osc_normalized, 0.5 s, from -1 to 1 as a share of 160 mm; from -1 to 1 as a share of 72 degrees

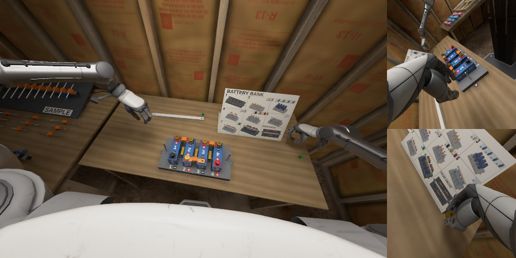R 577 -550 87, 1 -1 -100, 90 44 0, 17, tips 15 32 134, 25 64 135, 7 67 135, -11 45 62. L 506 298 263, 0 0 -100, 20 98 0, 28, tips 15 -28 134, 26 -72 135, 7 -73 135, -11 -44 71. Base. Head 5 55. Camera 127 6 761, 57 5 -82, 9 -100 0

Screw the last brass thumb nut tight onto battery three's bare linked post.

[-0.206, 0.551, 0.113, 0.001, -0.002, 0.295, 0.94, 0.000, 0.000, 0.000, 0.000, 0.000, 0.000, 0.000, 0.000, 0.000, 0.000, 0.007, -0.003, 0.000, 0.000, 0.000, 0.000, 0.000, 0.000, 0.45, 0.000, 0.000, 0.000, 0.000, 0.000, 0.000, 0.000, 0.000, 0.000, 0.000, 0.000, 0.000, 0.000, 0.000, 0.000, 0.000, 0.000]
